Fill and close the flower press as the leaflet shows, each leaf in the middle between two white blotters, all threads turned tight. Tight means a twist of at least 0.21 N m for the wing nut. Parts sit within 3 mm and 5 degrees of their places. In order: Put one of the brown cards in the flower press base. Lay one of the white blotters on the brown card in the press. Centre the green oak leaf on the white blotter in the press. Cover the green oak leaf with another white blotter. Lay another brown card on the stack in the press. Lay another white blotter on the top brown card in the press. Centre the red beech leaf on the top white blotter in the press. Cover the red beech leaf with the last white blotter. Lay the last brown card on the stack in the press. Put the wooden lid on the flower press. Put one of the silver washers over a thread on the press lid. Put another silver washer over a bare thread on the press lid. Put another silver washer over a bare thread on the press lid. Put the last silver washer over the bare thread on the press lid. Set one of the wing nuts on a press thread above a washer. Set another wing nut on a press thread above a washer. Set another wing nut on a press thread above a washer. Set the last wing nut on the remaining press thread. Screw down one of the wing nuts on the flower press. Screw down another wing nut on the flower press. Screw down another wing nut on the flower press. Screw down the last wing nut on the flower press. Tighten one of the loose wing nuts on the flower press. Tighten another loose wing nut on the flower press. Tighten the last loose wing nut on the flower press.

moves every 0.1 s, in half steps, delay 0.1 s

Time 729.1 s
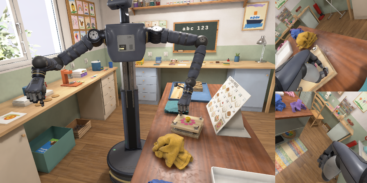C521 R375587451499600500506500400000t521544580i517548625m506543574r490540566l478539560e356554551 L570642516500600500560500580001t524465624i516441625m507456567r490458560l478459554e614530571

L500504500500516500500
L498504500500530500500
L498502500500536500500e499510510
L500502500500536502500
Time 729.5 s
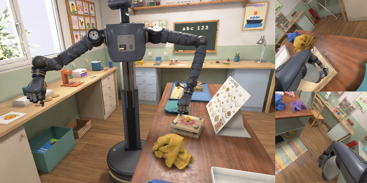C521 R375586451499600500506500400000t521544580i517548625m506543574r490540566l478539560e356554551 L570642516501600500570500572001t524465624i516441625m507456567r490458560l478459554e614531571

L500504500500524500500
hold
hold
hold
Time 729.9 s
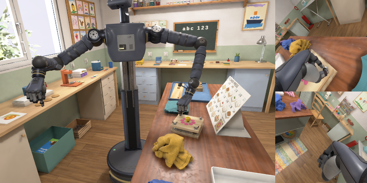C521 R375587451499600500506500400000t521544580i517548625m506543574r490540566l478539560e356553551 L570642516501600500579499562001t524465624i516441625m507456567r490458560l478459554e613533572

L500502500500516502500
L500502500500530502500
L498504498500534500500
L498502498500532500500
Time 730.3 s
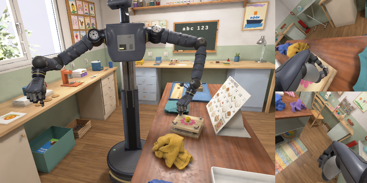C521 R375587451499600500506500400000t521544580i517548625m506543574r490540566l478539560e356553551 L569642516500600500586500551001t524465624i516441625m507456567r490458560l478459554e613534572

L500502500502522500500
hold
Lt491493498i501508497
L500502500500502500500t491494499i501507498m500500499r500500499
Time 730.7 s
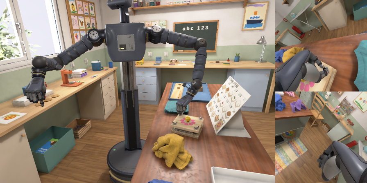C521 R375587450499600500506500400000t521544580i517548625m506543574r490540566l478539560e356553551 L569642516500600500591500541001t525465624i516441625m507456567r490458560l478459554e613535570

L500502500500506500500
L500502498500520500500m499500500
L498504498500532500500r500500501
L498504498500526500500
Lr499500500
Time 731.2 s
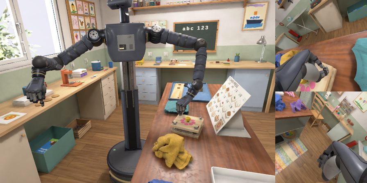C521 R375586451499600500506500400000t521544580i517548625m506543574r490540566l478539560e356553551 L569642516500600500595500530001t526464624i516441625m506456567r490458559l478459554e612536568

Lr500500499
Lm500500499l501500499
L500504498500504500500r500499498
L500504498500518500500m500499498
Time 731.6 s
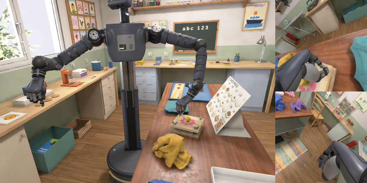C521 R375586451499600500506500400000t521544580i517548625m506543574r490540566l478539560e356553551 L569642516500600500597500526001t526464624i516441625m506456567r490458559l479460554e612536568

L500502498500528500500l500499499
L500502498500522500500
hold
Lt489495499i501506498
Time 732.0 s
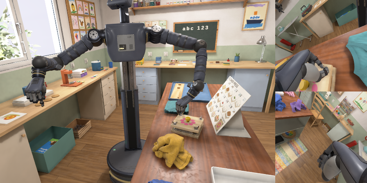C521 R375587451499600500506500400000t521544580i517548625m506543574r490540566l478539560e356553551 L569642516501600500599499513001t526464624i516441625m506455565r490458558l478459553e611537566

Lm500501500
L500504498500504500500m500501501r500500501l500501501
L498504498500518500500t489496499
L498504498500530500500e494500477
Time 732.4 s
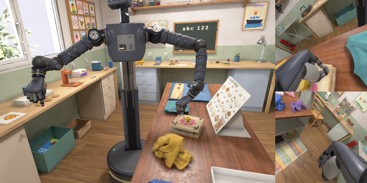C521 R375586451499600500506500400000t521544580i517548625m506543574r490540566l478539560e356553551 L569642516501600500599499511001t526464624i516441625m506456566r490458558l478459553e611537566

L500504498500524502500
L500502498502512502500m500500501r500501500
hold
Ll501500500
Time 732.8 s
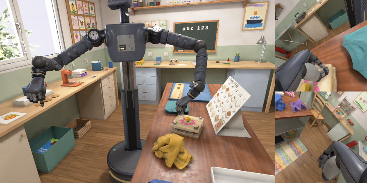C521 R375587451499600500506500400000t521544580i517548625m506543574r490540566l478539560e356554551 L569642516500600500600500498001t527464624i516441625m506456567r490458559l478460553e610537563

L500504500500504500500
L498504498500516500500t489495499
L498504498500528500500m500500499
L498502498500522500500
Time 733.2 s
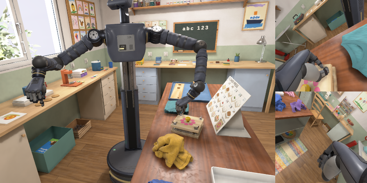C521 R375586451499600500506500400000t521544580i517548625m506543574r490540566l478539560e356554551 L569642516500600500600500491001t527464624i516441625m506456567r490459559l479460553e609538562

hold
hold
hold
L498504498500518500500t487497499i501505499m500500501
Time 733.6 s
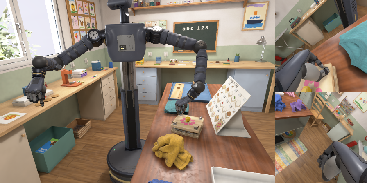C521 R375586451499600500506500400000t521544580i517548625m506543574r490540566l478539560e356554551 L569642516500600500599499485000t529464624i516441625m506456566r490459559l479460553e609538560

L498504498500530500500r500500501l500500501
L498504498500524500500
L500504500m500500501
Lt484498500
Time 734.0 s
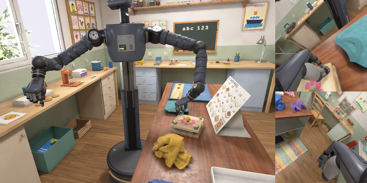C521 R375587451499600500506500400000t521544580i517548625m506543574r490540566l478539560e356554551 L568642515501600500596499473000t532463623i516440626m506456567r490459560l478460554e608539558

Lm500500501
L500504500502500500500
L500504502502490500500
L502504502500478502500
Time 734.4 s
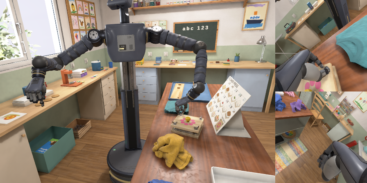C521 R375587451499600500506500400000t521544580i517548625m506543574r490540566l478539560e356554551 L568642515501600500597499475000t531463623i516441626m506456568r490459560l478460554e608539558

L502504502500464502500
L504504504500454500500i501504499m500500501r500500501l501500501
L504504504500450500500
L502504502500448500500t494497500
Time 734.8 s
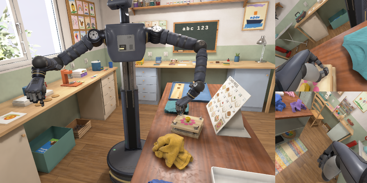C521 R375586451499600500506500400000t521544580i517548625m506543574r490540566l478539560e356554551 L569642516500600500600500504001t524465624i516441626m506456568r490459560l479460555e610538563

L502504502500448500500t493499500i500502499m500500501r500501501l500501501
L502504502500450500500t493502500i500498500m500501503r500501503l501501503
L500504502498452500500t494505500i499495500m500501504r500502504l501502503
L500504502498458500500i499495500r500501503
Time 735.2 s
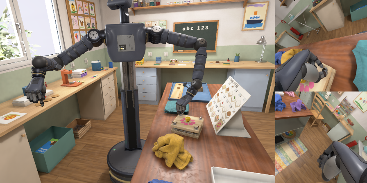C521 R375587451500600500506500400000t521544580i517548625m506543574r490540566l478539560e356554551 L569642517500600501591499541003t518467625i516440625m506457571r490460563l479461557e613535569

L502502500500468500500t497504500m500500502r500500502l500500502
L502502498500478500500t499501500i500498500m500499502
L500502500500488500500
L502500500
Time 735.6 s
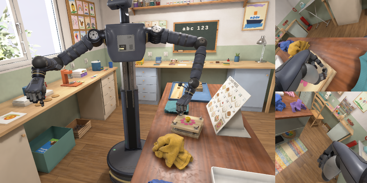C521 R375587451499600500506500400000t521544580i517548625m506543574r490540566l478539560e356554551 L569642517501600500580499560010t515471625i515436625m507457574r490460566l479461560e614533572

L502484500
L502466498t500496500i500504500
L509450493t500493499i500505499m500500499
L520444484t500497500i500503500m499500500
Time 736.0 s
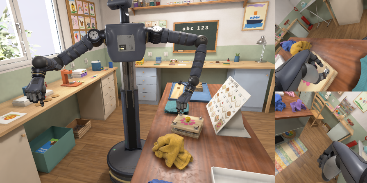C521 R375587451499600500506500400000t521544580i517548625m506543574r490540566l478539560e356554551 L569637517501600500579499561007t515469625i515438625m507456574r490460566l479461560e614530573

L542452462
L562466444t500501500
L566476438
L560482444
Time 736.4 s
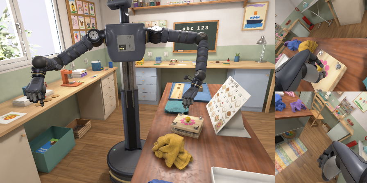C521 R374586451500600500506500400000t521544580i517548625m506543574r490540566l478539560e356554551 L579627508501600500579499561004t515467624i515439626m506456574r490460566l479461560e616525575

L544488458
L531492475
L515494487
hold
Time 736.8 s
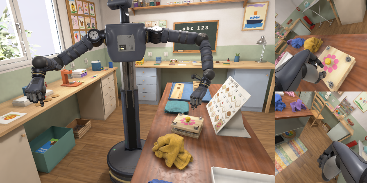C521 R375587450499600500506500400000t521544580i517548625m506543574r490540566l478539560e356554551 L587623500500600501579499561004t515467624i515440626m506456574r490460566l479461560e615526572

hold
hold
B500500495
B500500481
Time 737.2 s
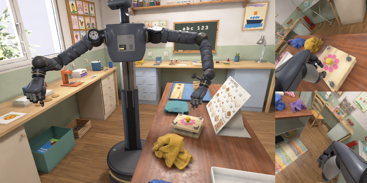C521 R375587451499600500506500400000t521544580i517548625m506543574r490540566l478539560e356554551 L587623500501600501580499561004t515467624i516440626m506456574r490460566l479461560e615526572

R498502502 L500504498 B500500462
L496502498 B500500449
B500500449
B500500460
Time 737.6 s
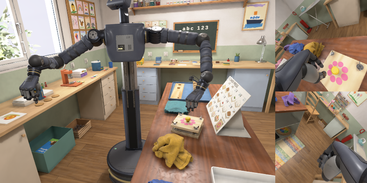C521 R358586464499600500494500400000t521544580i517548625m506543574r490540566l478539560e351554563 L575623488500600500586499551004t515467624i516440626m506456574r490460566l479461560e611526559

B500500478
hold
R508500499 L508504503500500502500
hold
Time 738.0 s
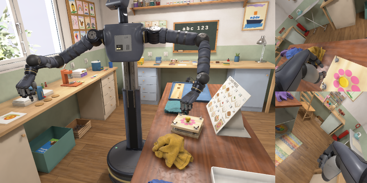C521 R350587471500600500489500401000t521544580i517548625m506543574r490540566l478539560e349554574 L568623483501600500589499546004t515467624i516440626m506456574r490460566l479461560e608526549

R500502498
hold
L498502500
hold
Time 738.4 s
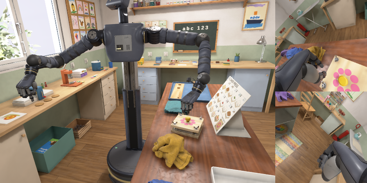C521 R350587470499600500489500401000t521544580i517548625m506543574r490540566l478539560e349554573 L568623483500600500589500546004t515467624i516440626m506456574r490460566l479461560e608526549

hold
L513510491494488495500
L526516480489476491500
L539524472483464486500
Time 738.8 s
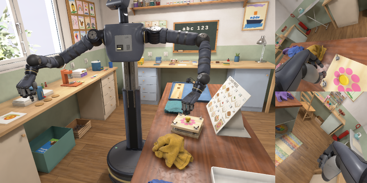C521 R351586470499600500489500401000t521544580i517548625m506543574r490540566l478539560e349554573 L570624481502600498586499551004t515467624i516440626m506456574r490460566l479461560e608526550

L545530468479458484500
L537528473483464486500
L522522480487476491500
L512522485491484493500
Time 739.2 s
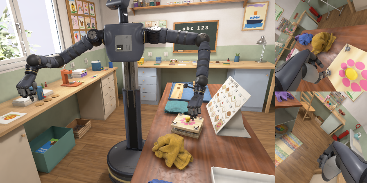C521 R351586470499600500489500401000t521544580i517548625m506543574r490540566l478539560e349554573 L578629475514598488569499572004t515467624i516440626m506456574r490460566l479461560e608526549

L515520487493486493500
L515522489494490495500
L513526493496494498500
L508524501
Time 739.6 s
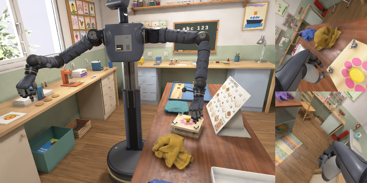C521 R350587470499600500489500401000t521544580i517548625m506543574r490540566l478539560e349554573 L581633473518597485563500578004t515467624i516440626m506456574r490460566l479461560e605523542

hold
hold
hold
hold
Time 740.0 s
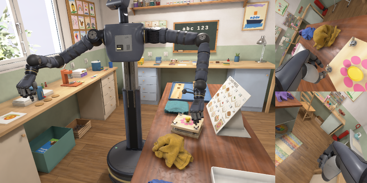C521 R351586470499600500489500401000t521544580i517548625m506543574r490540566l478539560e349554573 L581635473519597485562500578004t515467624i516440626m506456574r490460566l479461560e605525542

Le502498502
Le503502508
Le505506513
Le505504511
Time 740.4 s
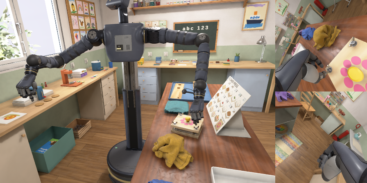C521 R351586470499600500489500401000t521544580i517548625m506543574r490540566l478539560e349554573 L581635473519597485562500578004t515467624i516440626m506456574r490460566l479461560e605525542

Le503502506
Le503504506
hold
Le503500508
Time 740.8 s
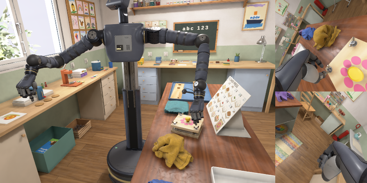C521 R350587470499600500489500401000t521544580i517548625m506543574r490540566l478539560e349554573 L581635473519597485562500578004t515467624i516440626m506456574r490460566l479461560e606527544

hold
L502504500500500498500
Le502500504
hold
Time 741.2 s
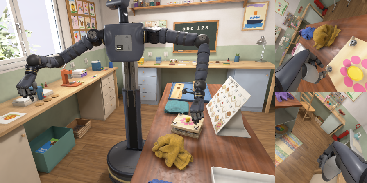C521 R351586470499600500489500401000t521544580i517548625m506543574r490540566l478539560e349554573 L581635473519597485563500578004t515467624i516440626m506456574r490460566l479461560e606527544

L502504502
hold
Le503502510
hold
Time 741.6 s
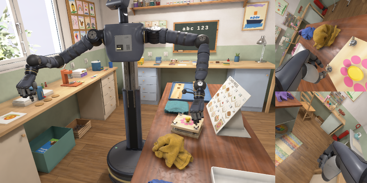C521 R351587470499600500489500401000t521544580i517548625m506543574r490540566l478539560e349554573 L582635473519597485563500578004t515467624i516440626m506456574r490460566l479461560e606528545

hold
hold
Le503504510
hold
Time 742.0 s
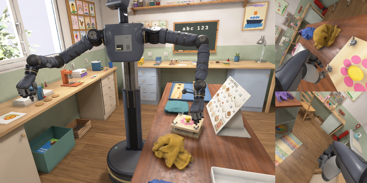C521 R351587470499600500489500401000t521544580i517548625m506543574r490540566l478539560e349554573 L582635472519597485562500578004t515467624i516440626m506456574r490460566l479461560e606528546

hold
hold
hold
L496516500500498500500
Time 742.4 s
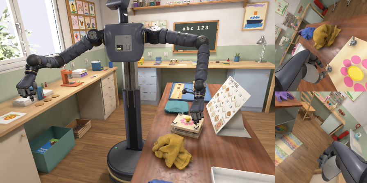C521 R351586470499600500489500401000t521544580i517548625m506543574r490540566l478539560e349554573 L582635472519597485563500578004t515467624i516440626m506456574r490460566l479461560e606529547

L492530497
L492534499
L496528498
L500520500
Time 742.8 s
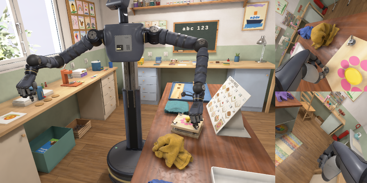C521 R351586470499600500489500401000t521544580i517548625m506543574r490540566l478539560e349554573 L580640472520597485562500579004t515467624i516440626m506456574r490460566l479461560e605534546

L500508500500502500500i500501500
L500504502498512500500t501495499i501505499m501500499l500500499
L500502500498524500500t501492498i501508498m501500497r500499498l500500498
L500502500498530498500r500500497l501500497
